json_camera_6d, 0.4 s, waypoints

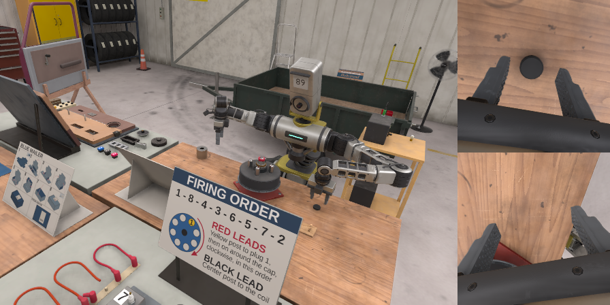R -50 -75 1589, -6 88 47, 17 -46 87, 86. L 419 214 1358, 9 75 65, 82 31 -47, 56. Base. Camera 865, 6 -88 -47
{"right": {"position": [-0.050, -0.075, 1.589], "rotation": [-0.984, -0.127, 0.122, 0.167, -0.456, 0.874], "gripper": 0.086}, "left": {"position": [0.419, 0.214, 1.358], "rotation": [0.560, -0.577, 0.595, 0.824, 0.312, -0.473], "gripper": 0.056}, "base": [0.000, 0.000, 0.000]}

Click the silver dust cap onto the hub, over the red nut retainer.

{"right": {"position": [-0.153, -0.070, 1.704], "rotation": [-0.943, -0.206, 0.261, 0.327, -0.429, 0.842], "gripper": 0.086}, "left": {"position": [0.419, 0.214, 1.358], "rotation": [0.561, -0.575, 0.595, 0.823, 0.312, -0.475], "gripper": 0.056}, "base": [0.000, 0.000, 0.000]}
